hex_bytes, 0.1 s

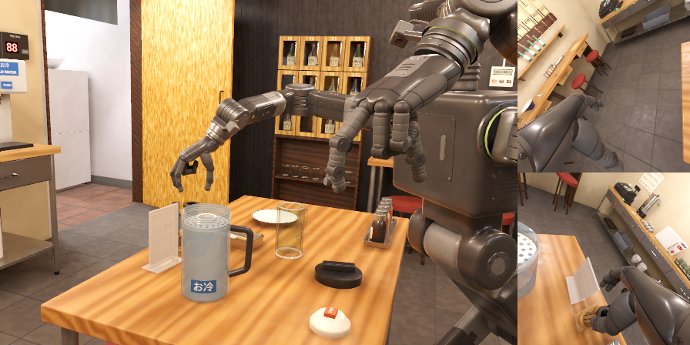R -164 276 1147, 0 100 -1, -97 0 -24, 56, tips 15 11 124, 24 83 126, 6 82 125, -10 41 65, -21 39 59. L 142 95 487, 1 100 0, 92 0 40, 96, tips 15 12 123, 23 -106 124, 6 -106 125, -10 -40 66, -21 -39 60. Base. Camera 483, 1 20 98, 100 -4 0

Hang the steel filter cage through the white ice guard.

7457FD85A8088047AA6998008008008008008008008008008008008008008008008068047FC800800800000800800800800800800800800800800800800800800800800800800
